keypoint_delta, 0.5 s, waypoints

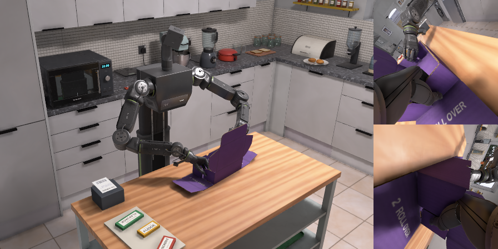R 115 1068 1673, 52 55 -66, 72 14 68, 0, tips 11 32 104, 17 43 105, 2 41 104, -11 40 101, -24 39 92. L 247 1084 1862, 2 100 -2, 74 0 67, 0, tips 13 -34 104, 18 -43 106, 4 -43 104, -10 -34 100, -23 -40 92. Base. Camera 1107, 1 42 91, 100 -1 0

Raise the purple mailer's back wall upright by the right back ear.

R499506499499502500499502500t507535479i498480489m502492496r501497499l500500500 L499505501505499502498499497t500503500i500497500m499497500r500496501l500497500 B500500500
